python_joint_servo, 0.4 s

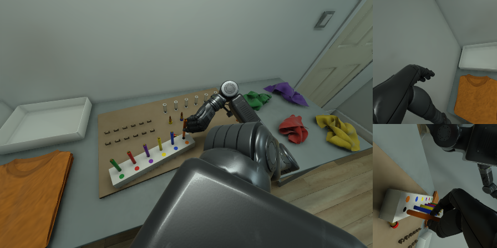R joints -36 33 62 120 119 -100 -136, 216 -391 933, 76 32 -57, -39 92 0, 1, tips 16 34 124, 18 56 126, 7 45 63, -10 42 56, -22 41 51. L joints 122 17 -52 58 63 -115 33, 522 152 1373, 0 0 -100, -100 0 0, 96, tips 15 12 123, 21 -106 124, 4 -106 125, -13 -107 122, -28 -104 102. Torso joints 282. Base. Head -61 48. Camera 53 -70 1369, 30 -58 -76, -87 -49 4
right.servo_j([-0.623, 0.576, 1.081, 2.096, 2.081, -1.741, -2.365])
right.gripper.move(0.001)
right.move_thumb(0.016, 0.034, 0.124)
right.move_index(0.018, 0.056, 0.126)
right.move_middle(0.007, 0.045, 0.063)
right.move_ring(-0.010, 0.042, 0.056)
right.move_little(-0.022, 0.041, 0.051)
left.servo_j([2.126, 0.297, -0.907, 1.019, 1.097, -2.010, 0.572])
left.gripper.move(0.096)
left.move_thumb(0.015, 0.012, 0.123)
left.move_index(0.021, -0.106, 0.124)
left.move_middle(0.004, -0.106, 0.125)
left.move_ring(-0.013, -0.107, 0.122)
left.move_little(-0.028, -0.104, 0.102)
torso.move(0.282)
base.move(0.000, 0.000, 0.000)
head.move(-1.056, 0.833)

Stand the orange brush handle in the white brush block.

right.servo_j([-0.625, 0.582, 1.065, 2.099, 2.069, -1.736, -2.349])
right.gripper.move(0.000)
right.move_thumb(0.020, 0.054, 0.117)
right.move_index(0.020, 0.037, 0.118)
right.move_little(-0.021, 0.041, 0.051)
head.move(-1.053, 0.831)
